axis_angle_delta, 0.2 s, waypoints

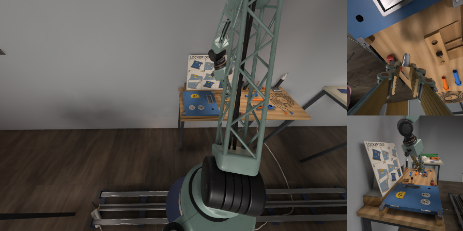R 489 -579 153, -46 -30 -84, 50 -87 4, 24. Base. Camera 48 174 774, 56 -30 -77, -47 -88 0

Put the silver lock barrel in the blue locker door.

position: -0.6 2.6 0.0; rotation: -0.03 0.17 0.98 14.2; gripper: 2.2
base: 0.0 0.0 0.0
